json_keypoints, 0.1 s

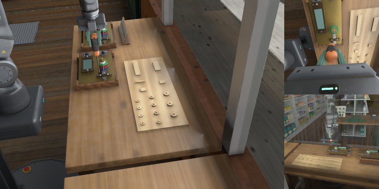R 439 106 204, 0 0 -100, 100 -1 0, 31. Base. Camera 480 -1080 815, 10 79 -61, 99 -16 -4
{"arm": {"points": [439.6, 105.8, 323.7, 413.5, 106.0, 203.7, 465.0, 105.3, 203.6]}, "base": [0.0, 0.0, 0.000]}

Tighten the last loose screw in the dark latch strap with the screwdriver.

{"arm": {"points": [439.2, 106.1, 324.2, 431.0, 101.3, 204.2, 448.8, 110.7, 204.2]}}
